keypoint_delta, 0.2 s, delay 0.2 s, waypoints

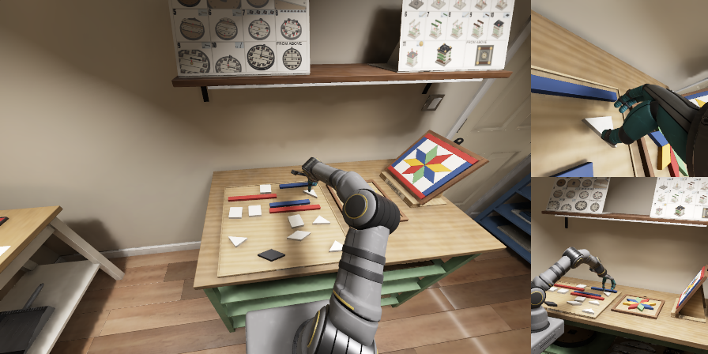R 229 592 638, 0 100 0, 57 0 82, 43, tips 13 11 104, 20 67 105, 6 67 106. Base. Camera 645, 0 64 77, 100 0 0

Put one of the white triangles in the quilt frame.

R502524494503500504497500496t500503500i500497500m500497500 B500501500
